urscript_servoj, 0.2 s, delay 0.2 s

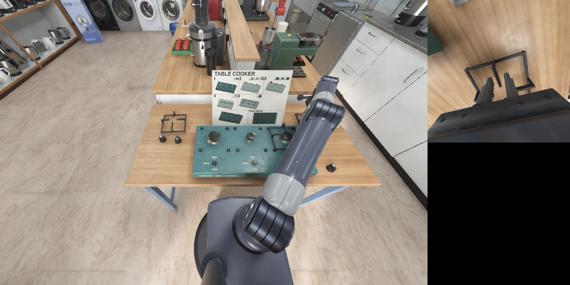R joints 34 74 22 -5 81 -120, 618 -402 43, 0 -11 -99, 100 -7 1, 25. Torso joints 461. Base. Head 0 55. Camera 14 152 656, 57 0 -82, 0 -100 0
servoj([0.5977, 1.2843, 0.3797, -0.0869, 1.4160, -2.0882])
rq_move(196)
set_torso([0.461])
set_base([0.000, 0.000, 0.0000])
set_head([-0.0017, 0.9587])

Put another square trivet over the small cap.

servoj([0.5976, 1.2888, 0.3704, -0.0875, 1.4227, -2.0817])
rq_move(254)
set_head([-0.0007, 0.9573])
